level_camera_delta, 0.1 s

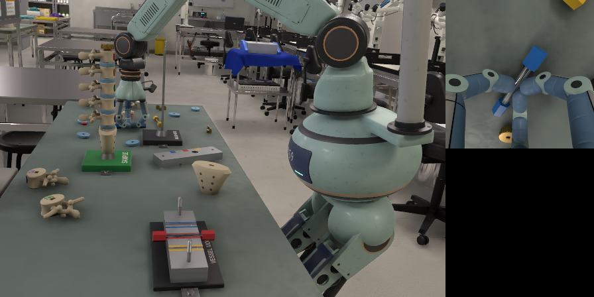R -260 373 1302, 0 100 0, 36 0 -93, 5, tips 0 -15 133, 7 5 134, -7 5 134. Base. Camera 378, 2 31 95, 100 -8 0

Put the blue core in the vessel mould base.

R500501500500500500495t500504498i496497496m504497496 B500500500
